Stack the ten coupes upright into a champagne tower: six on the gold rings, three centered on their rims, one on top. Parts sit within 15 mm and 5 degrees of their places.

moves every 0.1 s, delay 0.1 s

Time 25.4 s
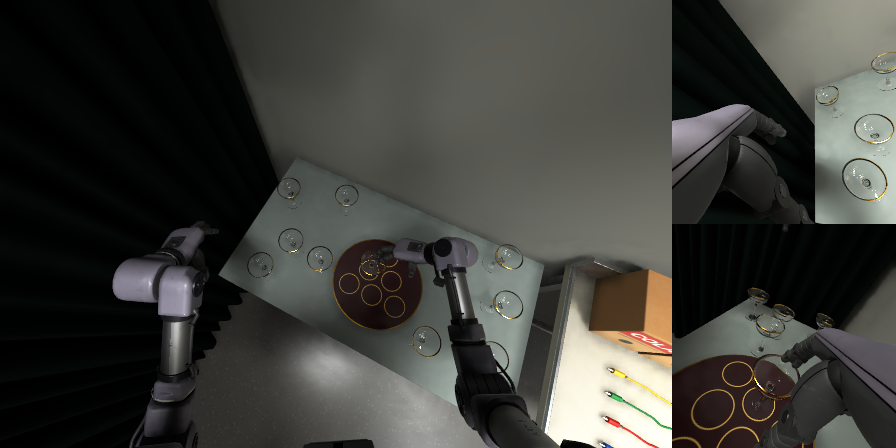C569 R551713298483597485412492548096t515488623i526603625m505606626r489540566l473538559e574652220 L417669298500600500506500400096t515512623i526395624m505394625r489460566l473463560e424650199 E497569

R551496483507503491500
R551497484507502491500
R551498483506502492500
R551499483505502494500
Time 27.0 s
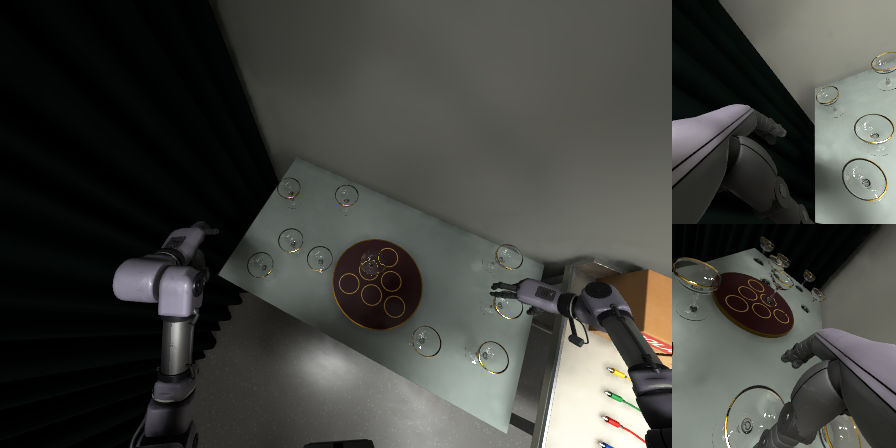C569 R640716272500600500417500555096t515488623i526603625m505606626r489540566l473538559e629617207 L417669298500600501506501400096t515512623i526395624m505394625r489460566l473463560e424650199 E497569

R509510497
hold
hold
hold
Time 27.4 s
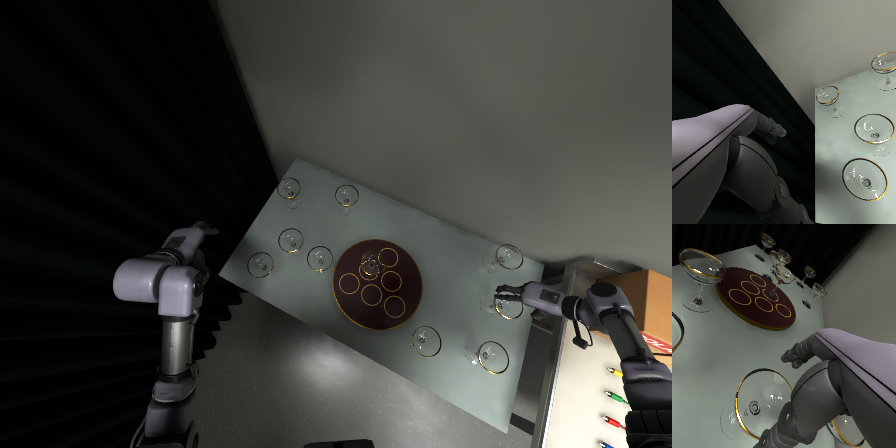C569 R644719271500600500417500556096t515488623i526603625m505606626r489540566l473538559e627621212 L417669298500600501506501400096t515512623i526395624m505394625r489460566l473463560e425650199 E497569

R499509500
R498519500
R497522501
R499517501
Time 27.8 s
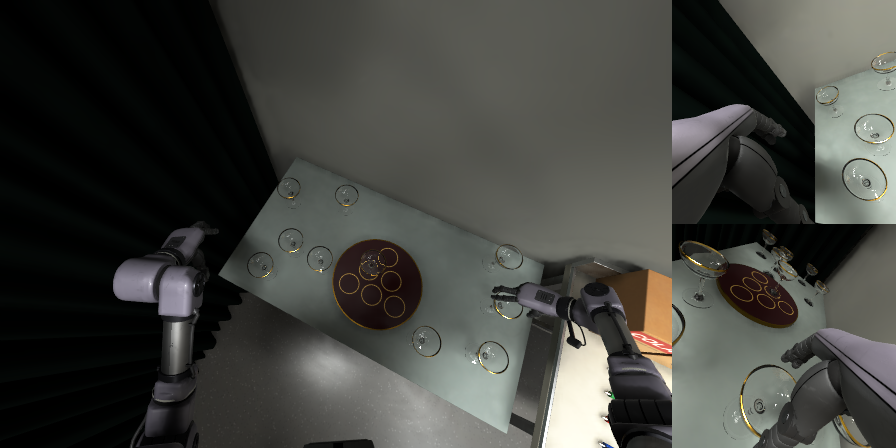C569 R643725271499600500417500556096t515488623i526603625m505606626r489540566l473538559e624624214 L417669298500600500506501400096t515512623i526395624m505394625r489460566l473463560e425650199 E497569

R500509500
R500503500
hold
hold
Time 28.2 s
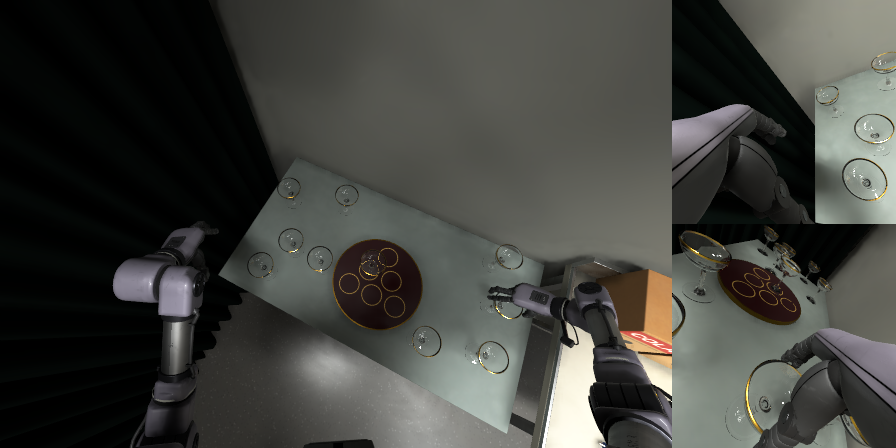C569 R643728271500600500417500556096t515488623i526603625m505606626r489540566l473538559e620627220 L417669298500600500506501400096t515512623i526395624m505394625r489460566l473463560e425650199 E497569

Rt500506501i500499500m500498499
Rt500509501i500496500m500495499
Rt500512501i499493500m500492500
Rt500506500i500499499m500490500
Rt499500500i501506498m500489500
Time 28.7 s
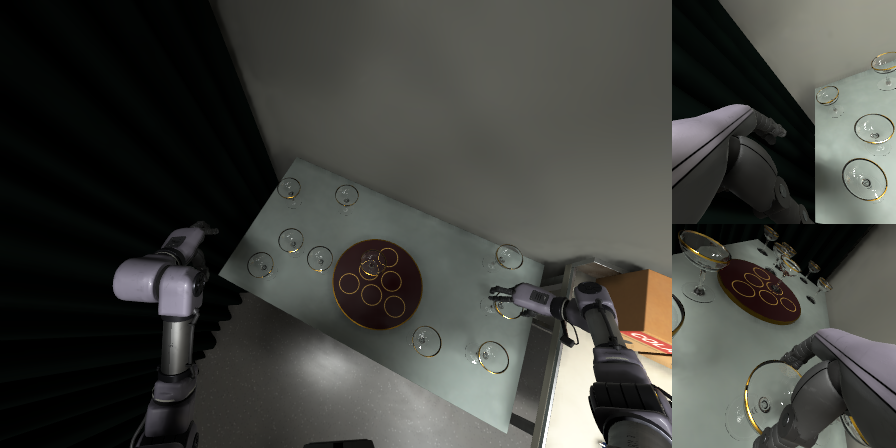C569 R643728271500600500417500556087t515497624i525597627m505600625r489540566l473538559e620627220 L417669298500600500506501400096t515512623i526395624m505394625r489460566l473463560e425650199 E497569

R500500500t500505501i500503500m500499500
Rt500513501i500498501m500499500r500500497l500500498
Rt501522501i499492502m500498500
Rt500518501i500493502m500493501r500500497l500500497
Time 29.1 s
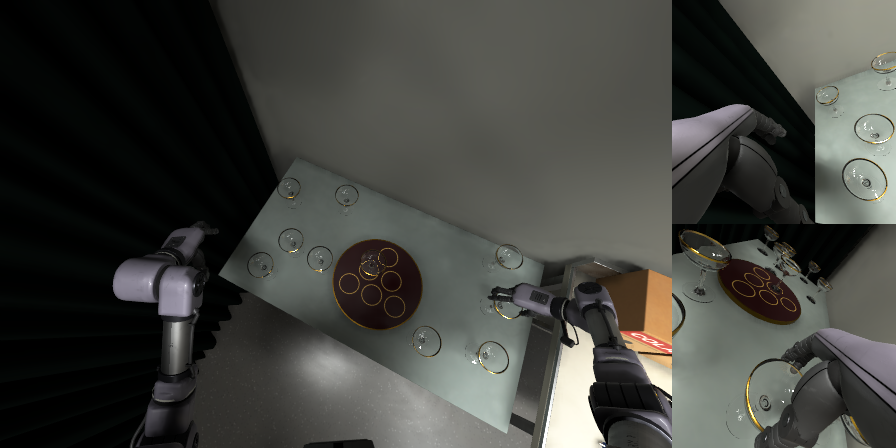C569 R643728271500600500417500556085t515499625i525601626m505597625r489540566l473538559e620627220 L417669298500600500506501400096t515512623i526395624m505394625r489460566l473463560e425650199 E497569

R500496500t501517500i499491501m500488500r500500497
R499491501i499489502r500500497l500500498
R492487502500502500500l500500498
R483485504500504500500i500492501r500500497l500500498
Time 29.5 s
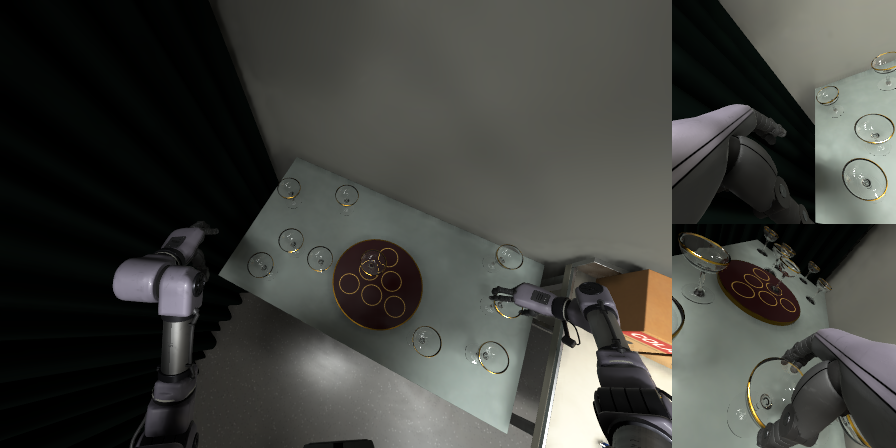C569 R643726271500600500417500556081t515502625i525599626m505597625r489540561l473538556e622626217 L417669298500600500506500400096t515512623i526395624m505394625r489460566l473463560e425650199 E497569

R471485507500506500500
R463486510501508500500t501518500m500490500r500501497l500501498
R456487511501509500500
R453488512500509501500
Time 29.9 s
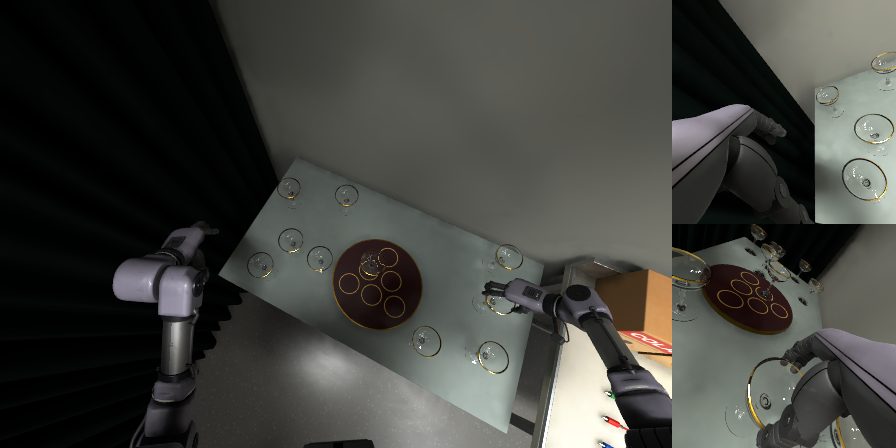C569 R631720274501600499422501563081t515502624i525598626m505596625r489540558l473538554e626621204 L417669298500600500506500400096t515512623i526395624m505394625r489460566l473463560e424650199 E497569

R452489512500510501500i500494501r500501499l500501498
R451490513501510501500
R450491513501510501500
R451492513501511500500r500501499l500501499
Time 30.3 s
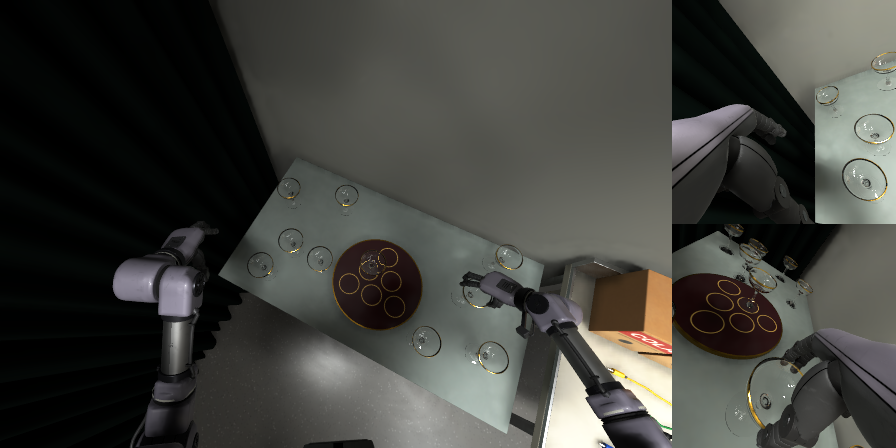C569 R610716279500600499432501573081t515502624i525598626m505597625r488542557l472539552e621624195 L417669298500600500506500400096t515512623i526395624m505394625r489460566l473463560e425650199 E497569

R452493513500511500500
R453494513500510500500
R453494513500510500500
R451495513501510500500
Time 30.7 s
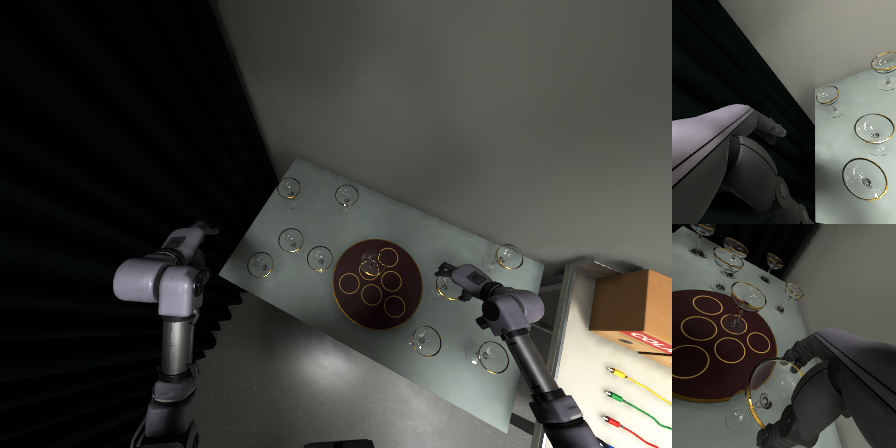C569 R586712285500600500447500585081t515502624i525598626m505597625r488543556l472540551e597641189 L418669298500600501506501400096t515512623i526395624m505394625r489460566l473463560e425650199 E497569

R452498512500510499500
R452500513500510499500
R455502512500509500500
R461505509500508500500
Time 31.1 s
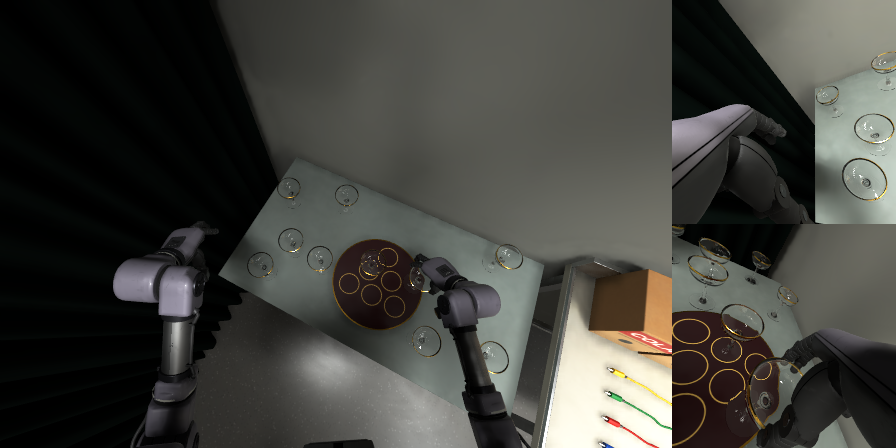C569 R567711290500600500459500591081t515502624i525598626m505597625r488543556l472540551e574649190 L417669298500600501506501400096t515512623i526395624m505394625r489460566l473463560e425650199 E497569

R471509507500506500500
R482512505500504500500
R492508503
hold
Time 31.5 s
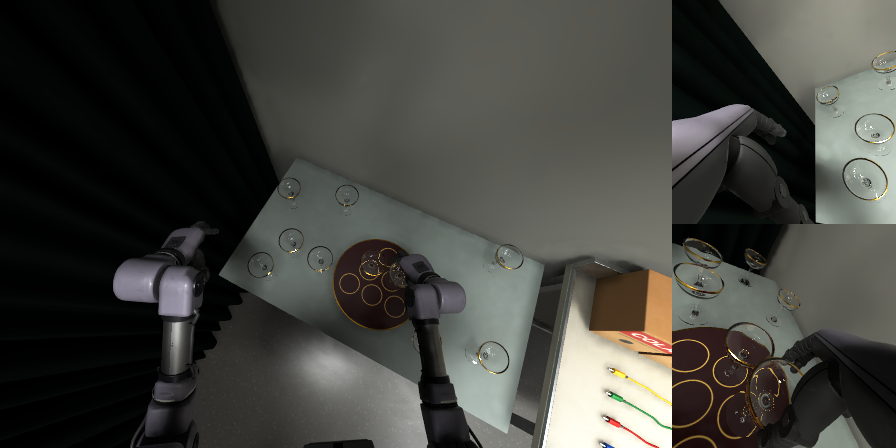C569 R554716293500600499468501595081t515502624i525598626m505597625r488543556l472540551e554651193 L417669298500600501506501400096t515512623i526395624m505394625r489460566l473463560e425650199 E497569

hold
hold
R500510500t502516500m500492500
R500519500t502514500i500495501m500493500
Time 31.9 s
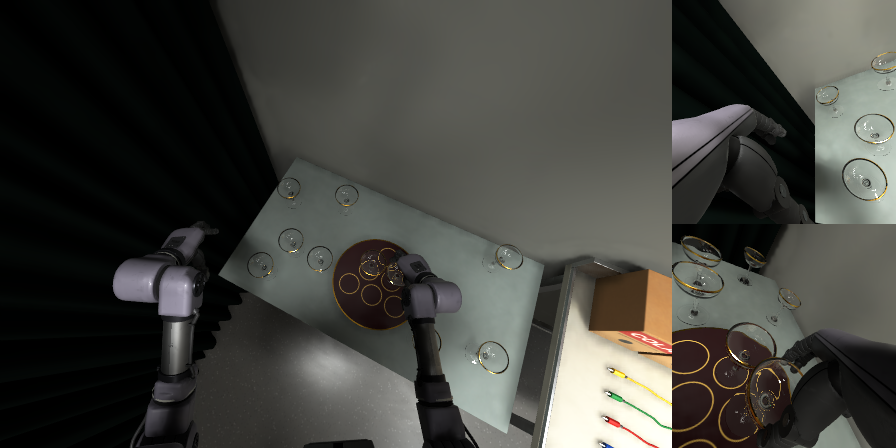C569 R553716293500600500468500595081t515502624i525598626m505597625r488543556l472540551e554651193 L417669298500600500506501400096t515512623i526395624m505394625r489460566l473463560e425650199 E497569

R500519500t502512500i500496501m499494500
R500514500501500500500t501511501
R500511500t500510501i500496501m499493500
R500507500t500509501i500496501
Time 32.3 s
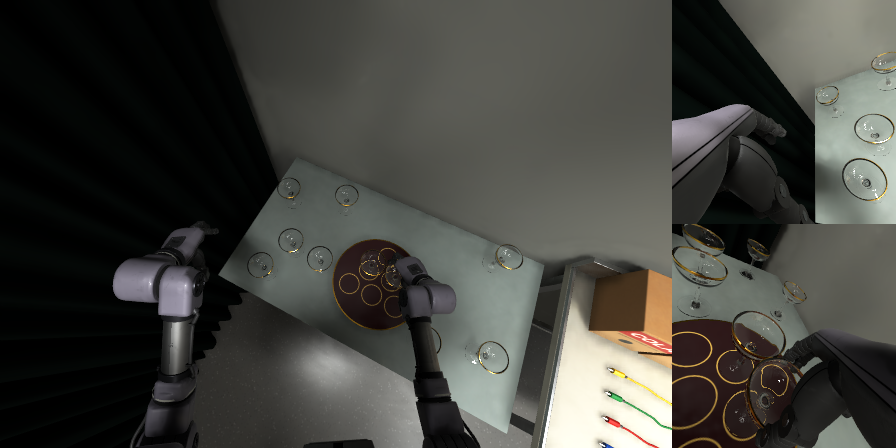C569 R553724293500600500468500595082t516502624i525599626m505597625r488543556l472540551e554652195 L417669298500600500506501400096t515512623i526395624m505394625r489460566l473463560e425650199 E497569

Rm500494500
Ri500497501
hold
Rt499509501i500497501
R501502499t499507500i500497500m500496500
R501502499499501500500t500502500i500499500m500499500
Rt501500500i500501500m500501500
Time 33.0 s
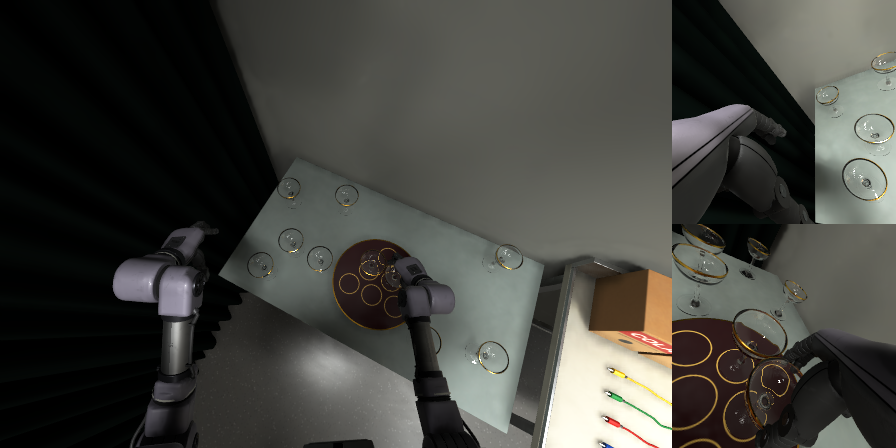C569 R553725294500600500468500595082t516501625i525599626m505596625r488543556l472540551e554652195 L417669298500600500506501400096t515512623i526395624m505394625r489460566l473463560e425650199 E497569

R500501499500501500500t500499500
R500499499i500501500m500501500
R500496500t500499500i500501500m500501500
R500493500t500497500i500503499m500503500
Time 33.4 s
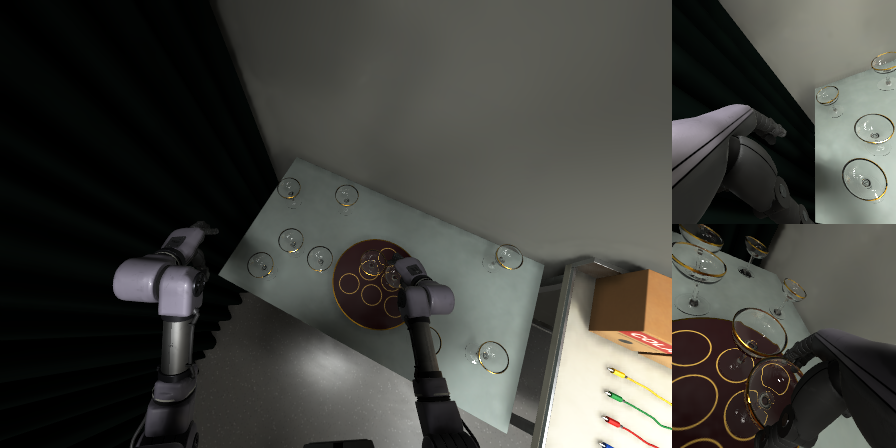C569 R553725293500600500470500595085t516499624i525601626m505598625r488543556l472540551e554652195 L417669298500600500506500400096t515512623i526395624m505394625r489460566l473463560e425650199 E497569

R500489500t500491500i500504499m500506500r500499503l500499502
R502486500500501500500t499489498m500507500r500498506l501498505
R510485502500504500500t499492498r500497507l501498506
R519486504500508500500m500503500r500499506l500498505
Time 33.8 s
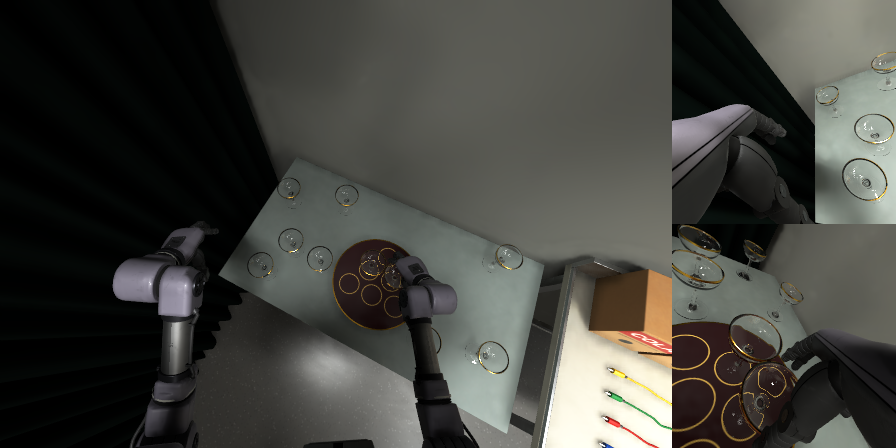C569 R554721293500600500470500595096t516490624i526605625m505603625r488542558l473539553e554652194 L417669298500600500506501400096t515512623i526395624m505394625r489460566l473463560e425650199 E497569

R528489505500512500500r500500504l500500504
R533492505500515500500i500501500r500500503
R537493506500517499500t500501501l500500502
R538494507500517499500
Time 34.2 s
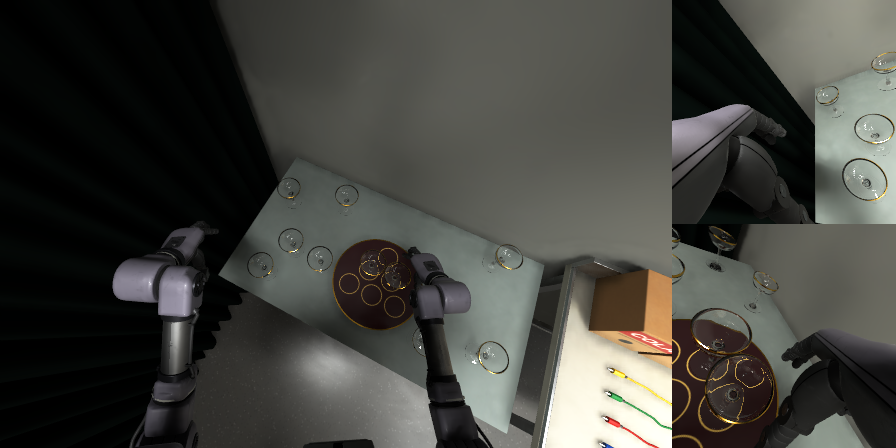C569 R565716295499600500487500599096t515487622i526605625m505606625r489540565l473538559e561652193 L417669298500600501506501400096t515512623i526395624m505394625r489460566l473463560e424650199 E497569

R538496507500517500500
R538496506500517500500
R539496507500517500500
R538497507500517499500
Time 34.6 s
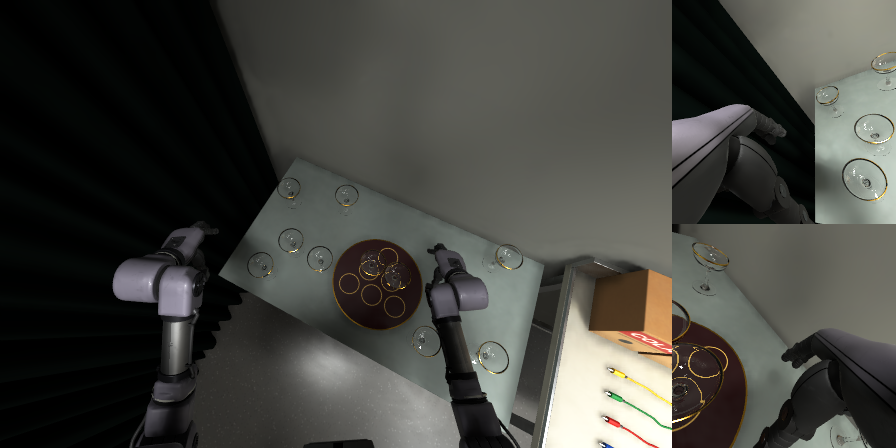C569 R582713298499600500513500599096t515488623i526604625m505606625r489540566l473537560e572651195 L417669298500600501506501400096t515512623i526395624m505394625r489460566l473463560e424650199 E497569

R539498507500518499500
R538498506500517500500
R538498506500517500500
R538499507500517499500
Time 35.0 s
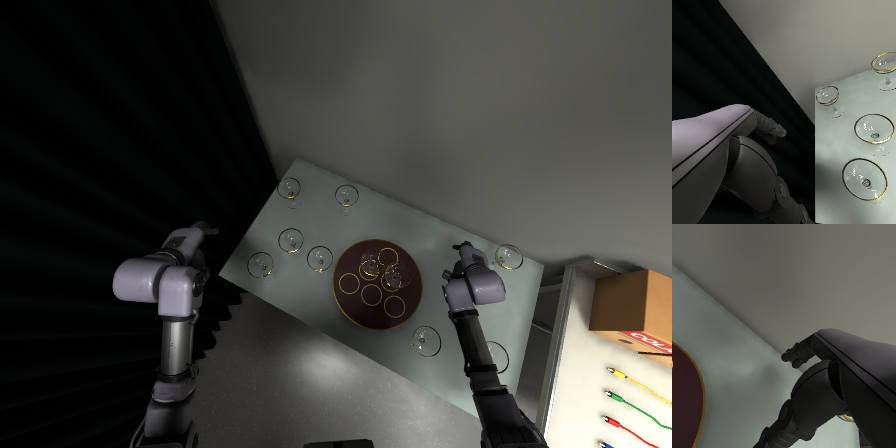C569 R599712301499600500539500592096t515488623i526604625m505606625r489540566l473537560e583649199 L417669298500600501506501400096t515512623i526395624m505394625r489460566l473463560e424650199 E497569

R538500507500517499500
R538500507500518499500
R539500507500518499500
R538501507500517500500
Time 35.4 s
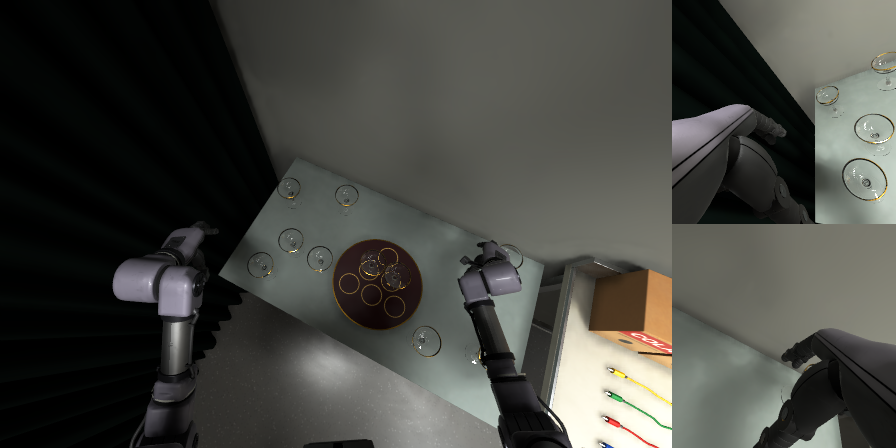C569 R616712305500600500562500578096t515488623i526604625m505606625r489540566l473537560e590647206 L417669298500600501506501400096t515512623i526395624m505394625r489460566l473463560e425650199 E497569

R538502506500517500500
R538502506500517499500
R538503507500517499500
R538504507500517500500
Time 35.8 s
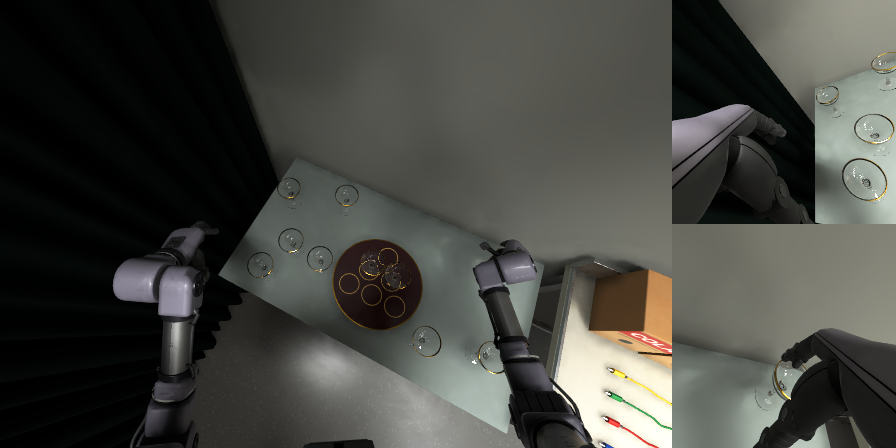C569 R635713308500600500582500557096t515488623i526604625m505606625r489540566l473537560e597645218 L417669298500600501506501400096t515512623i526395624m505394625r489460566l473463560e425650199 E497569

R535506506500516500500
R531509505499514499500
R524512504499511499500
R515513503500507499500
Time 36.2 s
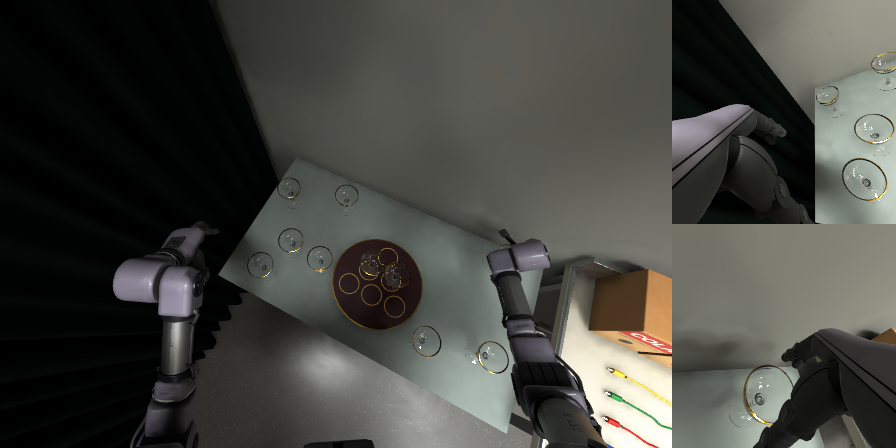C569 R649716310499600500593501538096t515488623i526604625m505606625r489540566l473537560e598643228 L417669298500600501506501400096t515512623i526395624m505394625r489460566l473463560e425650199 E497569

R507509501
hold
hold
hold
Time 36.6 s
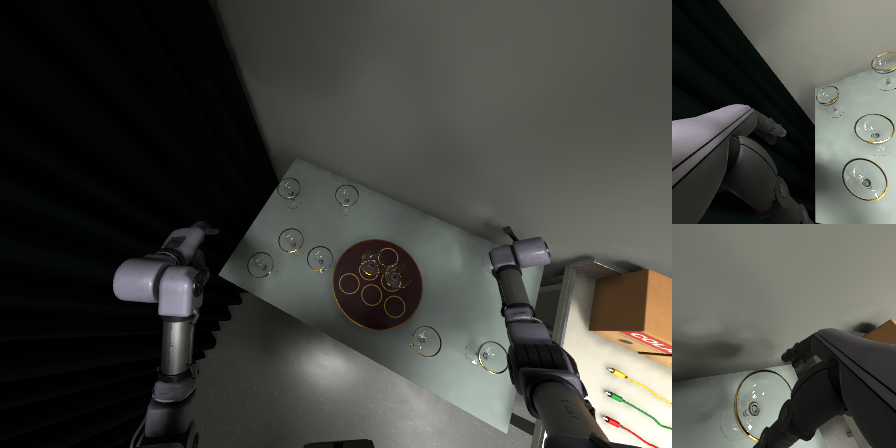C569 R653719311500600500595500532096t515488623i526604625m505606625r489540566l473537560e596642234 L417669298500600500506501400096t515512623i526395624m505394625r489460566l473463560e425650199 E497569

hold
R500510500
R501519500
R500521500
R500517500
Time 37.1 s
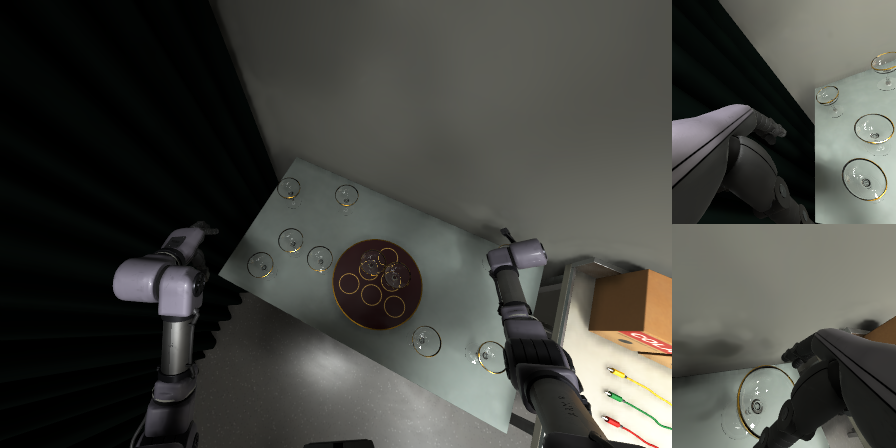C569 R653724311500600500595500532096t515488623i526604625m505606625r489540566l473537560e595642237 L417669298500600500506501400096t515512623i526395624m505394625r489460566l473463560e425650199 E497569

R500510500
hold
R500500500
hold
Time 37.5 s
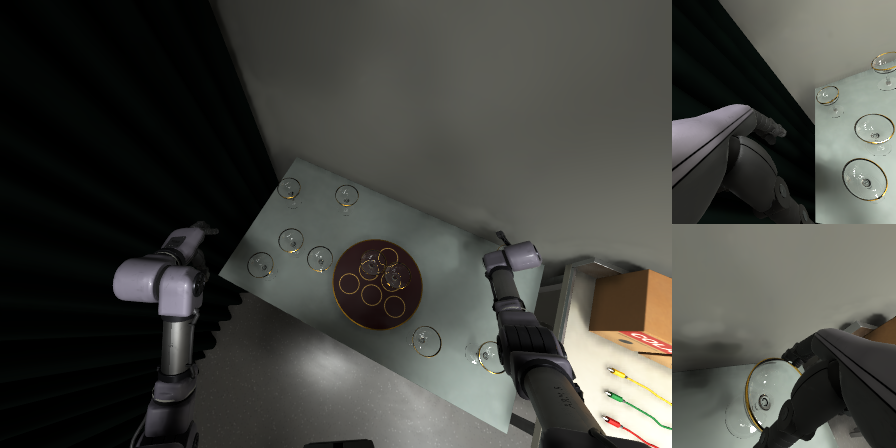C569 R653728311500600500595500532096t515488623i526604625m505606625r489540566l473537560e593641242 L417669298500600501506501400096t515512623i526395624m505394625r489460566l473463560e425650199 E497569

Rt500503501i500498501m500498500
Rt500506501i499495501m500495500
Rt500510501i499491500m500491500
Rt500511500i499490500m500490500
Rt500505500i499491499m500489500
Ri500500501m500499500
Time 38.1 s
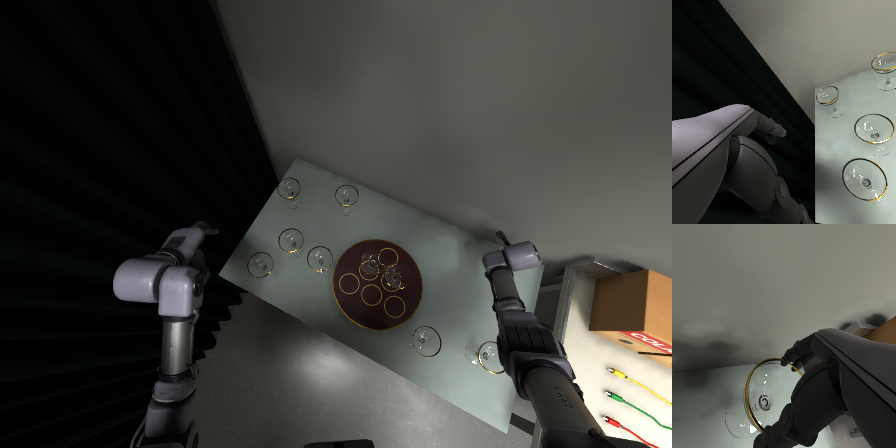C569 R653729311500600500595500532084t515498624i525596625m505596625r489540566l473537560e593641242 L417669298500600500506501400096t515512623i526395624m505394625r489460566l473463560e425650199 E497569

Rt500509502i500498501m500499500r500500498l500500498
Rt500518502i500495501m500498500r500500497
R500499500i499492501m500494500l500500497
R501495500t501517501i499489501m500491500r500500497
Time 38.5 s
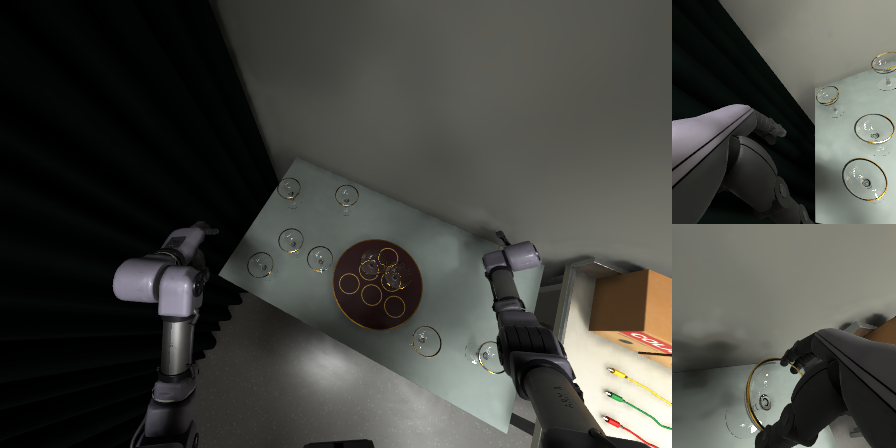C569 R653728311500600500595500532082t515500625i525597626m505596625r489540564l473537558e593641242 L417669298500600500506501400096t515512623i526395624m505394625r489460566l473463560e425650199 E497569

R500491500i499488501r500500497l500500498
R494489500500496500500l500500498
R486488501500492500500r500500497l500500498
R478488501500488500500
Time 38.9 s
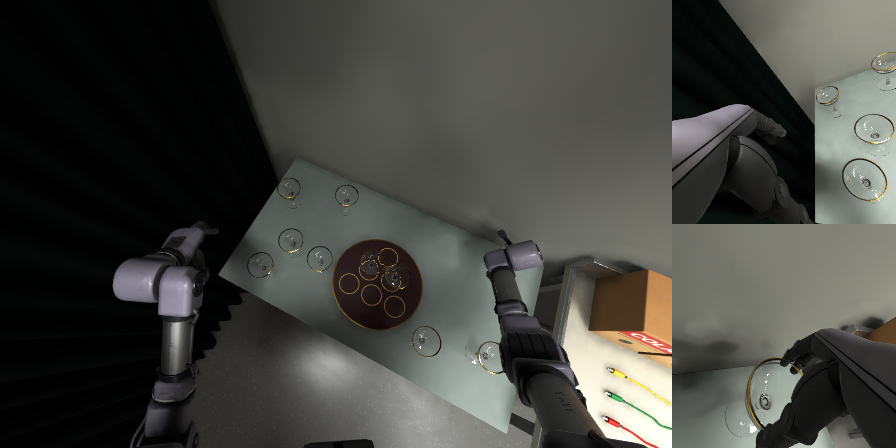C569 R652725311500600500594500534080t515500625i525595625m505595625r489540561l473537556e594642237 L417669298500600500506501400096t515512623i526395624m505394625r489460566l473463560e425650199 E497569

R474490502500485500500i499490501r500501497l500501498
R471491502500483501500
R469492502500482501500
R469492502500481500500r500501499l500501498
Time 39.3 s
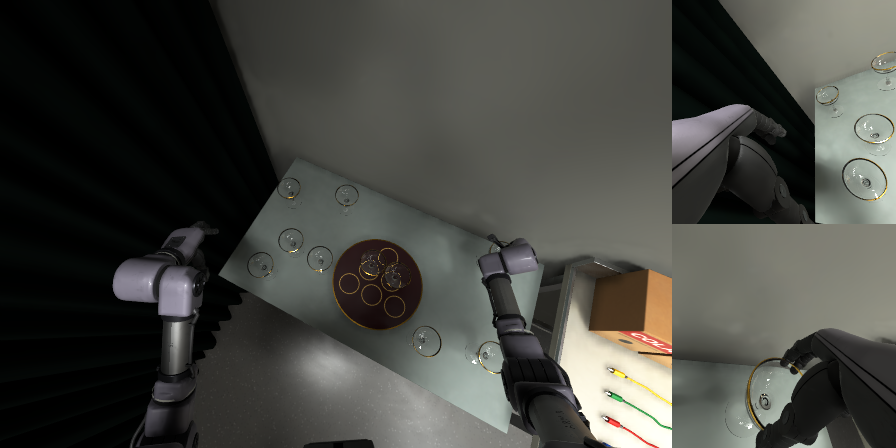C569 R641721312500600500584500554080t515500625i525595625m505595625r488541558l473538553e594645226 L417669298500600500506500400096t515512623i526395624m505394625r489460566l473463560e425650199 E497569

R470493502500481500500
R469493503500481501500
R469494503500481501500t502516500r500501499l500501499
R469494502500481501500
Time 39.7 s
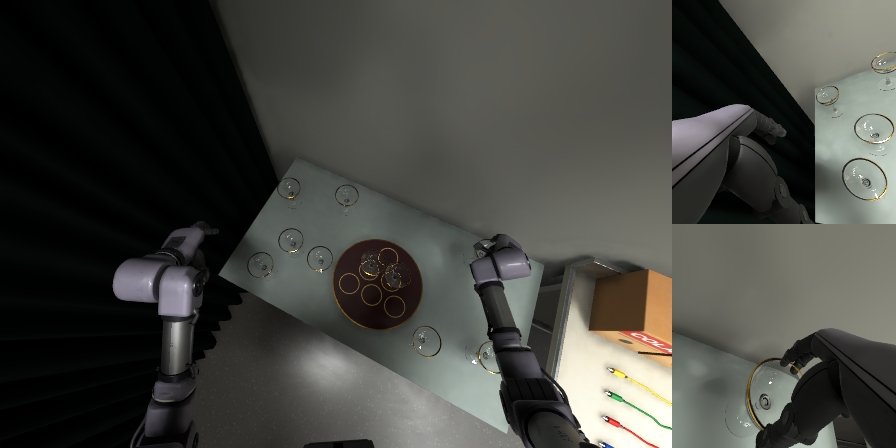C569 R628717313501600500565500576080t515500625i525595625m505595625r488542557l473539552e592647218 L417669298500600500506500400096t515512623i526395624m505394625r489460566l473463560e425650199 E497569

R469494502500482500500
R470495502500482500500
R469495502500482501500
R470495502500482501500
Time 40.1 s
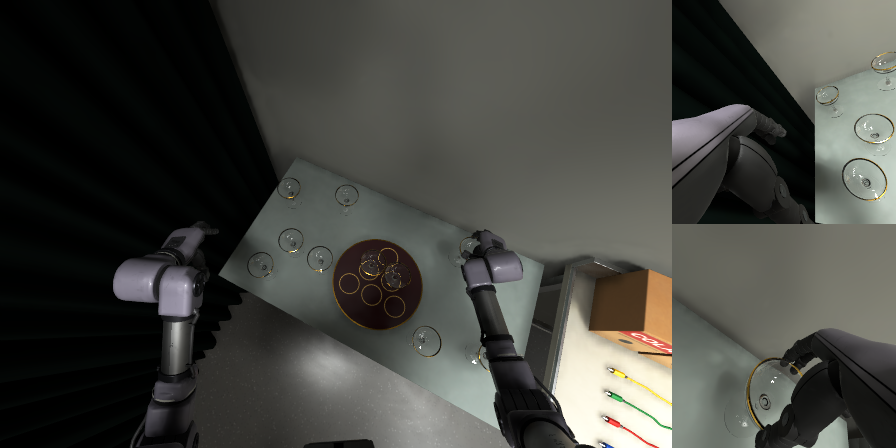C569 R613715313501600500541500591080t516500624i525595625m505594625r488543556l472540551e589648213 L417669298500600500506500400096t515512623i526395624m505394625r489460566l473463560e425650199 E497569

R469495503500481501500
R468496502500481501500
R469496502500482500500
R469496502500481500500
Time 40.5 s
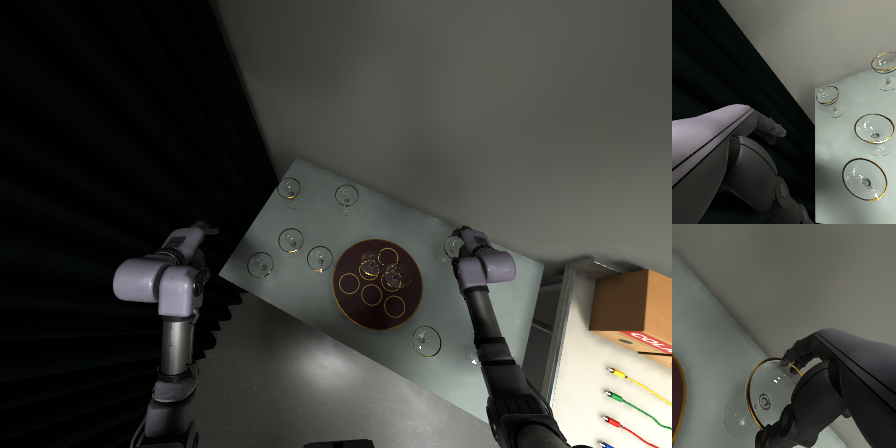C569 R600713314500600500514500599080t516500624i525595625m505594625r488543556l472540551e586649211 L417669298500600500506500400096t515512623i526395624m505394625r489460566l473463560e425650199 E497569

R469497503500481501500
R470497502500482501500
R469497502500482500500
R469497502500481500500
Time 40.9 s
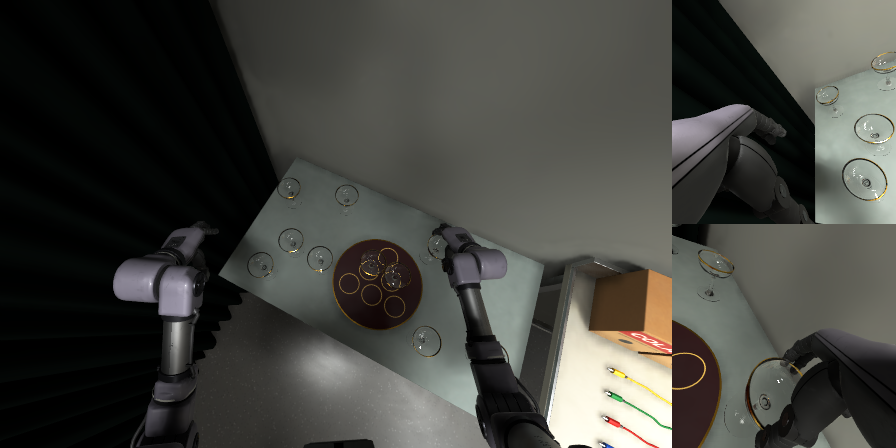C569 R586712315500600500486500599080t516500624i525595625m505594625r488543556l472540551e581651212 L417669298500600500506501400096t515512623i526395624m505394625r489460566l473463560e425650199 E497569

R469498503500481501500
R470499503500482501500
R469499503500482500500
R469500502500481500500
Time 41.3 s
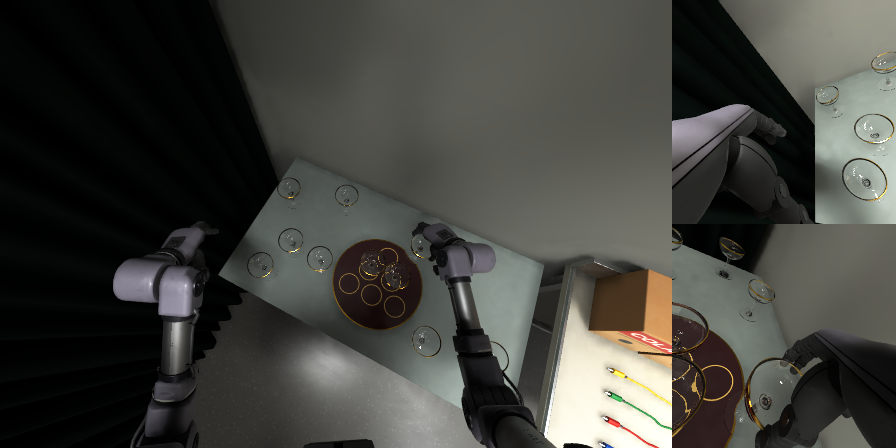C569 R570711316500600500455500589080t516500624i525595625m505594625r488543556l472540551e573652217 L417669298500600500506501400096t515512623i526395624m505394625r489460566l473463560e425650199 E497569

R469501502500482501500
R472503502500483501500
R474506502500484500500
R480509501500488500500t500516501
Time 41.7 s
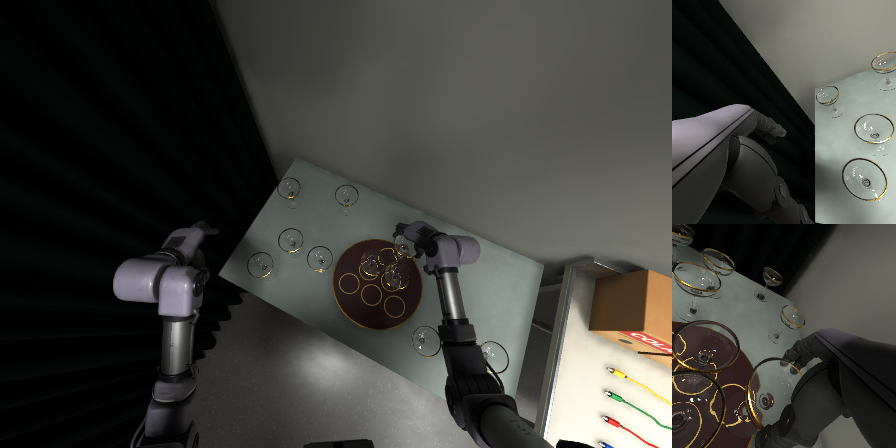C569 R558712317500600500435500576080t516500624i525595625m505594625r488543556l472540551e568653221 L417669298500600500506501400096t515512623i526395624m505394625r489460566l473463560e425650199 E497569

R486510501499492500500
R493507500499496500500
hold
hold
